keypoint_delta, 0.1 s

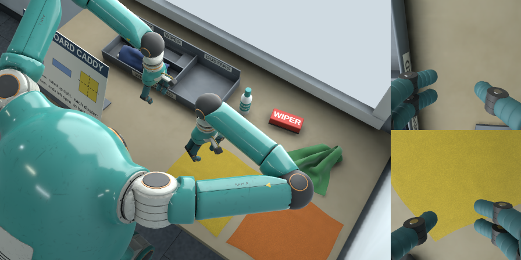R 59 1142 636, 0 100 -1, -87 0 -49, 38, tips 0 -28 146, 12 27 147, -12 27 147. L -99 1135 842, 0 100 0, -60 0 -80, 38, tips 0 28 146, 12 -27 146, -12 -27 146. Base. Camera 1264, 2 85 53, 100 -3 0

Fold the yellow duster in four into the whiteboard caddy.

R497504498499499510501499491t500500500i500500500m500500500 L496505471498500496503501503t500500499i500500500m500500500 B500500500
